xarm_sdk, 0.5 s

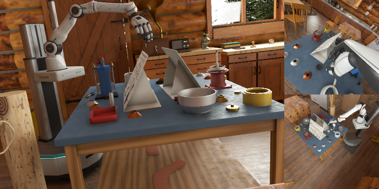R 788 289 1054, 16 11 -98, 77 -64 5, 34, tips 21 39 176, 34 94 178, 9 94 178, -14 57 94, -30 55 85. Base. Camera 1793 -1291 1097, -56 79 -23, 83 55 -11
arm.set_servo_cartesian([788.3, 289.3, 1053.6, 176.8, -11.0, 51.0])
arm.set_gripper_position(214)
arm.move_thumb(21.3, 38.7, 176.4)
arm.move_index(33.6, 94.3, 177.8)
arm.move_middle(8.7, 94.2, 177.7)
arm.move_ring(-13.9, 57.4, 94.0)
arm.move_little(-30.3, 55.5, 84.8)
base.move(0.0, 0.0, 0.0)

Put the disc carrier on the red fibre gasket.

arm.set_servo_cartesian([788.5, 289.3, 1053.4, 176.9, -11.1, 51.0])
arm.set_gripper_position(211)
arm.move_thumb(21.4, 38.8, 176.4)
arm.move_index(33.6, 93.9, 178.5)
arm.move_ring(-14.2, 57.2, 94.1)
arm.move_little(-30.0, 55.5, 84.9)
base.move(36.0, -141.9, 8.2)
